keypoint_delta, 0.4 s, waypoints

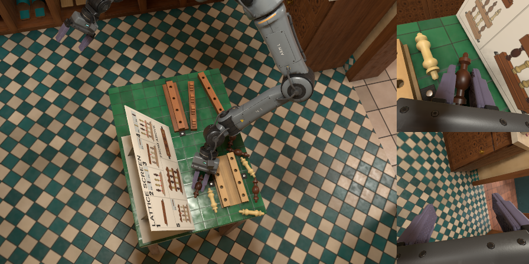R -409 1235 883, -60 64 -48, -66 -73 -15, 94. L 112 1336 334, -21 64 -74, -96 0 28, 26. Base. Camera 2156, 8 92 38, 100 -8 0

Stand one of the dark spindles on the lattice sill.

L499480504523500495473501509 B500500500
